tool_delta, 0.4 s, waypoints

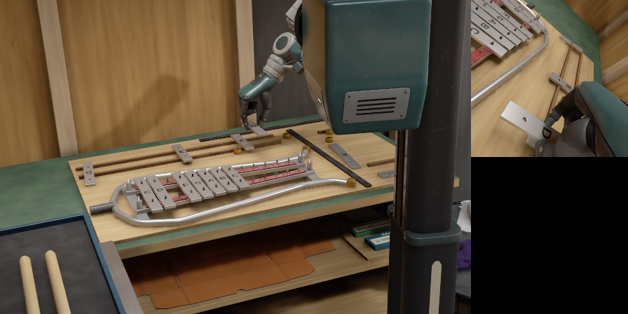R 19 603 1767, -7 100 -2, -94 -7 -34, 10, tips 15 29 124, 15 64 126, 7 45 63, -10 41 56, -22 41 51. Base. Camera 692, -2 37 93, 100 5 0

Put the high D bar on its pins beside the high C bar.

R596546504497500501490t501515496i502486495m500500501r500502499l500500500
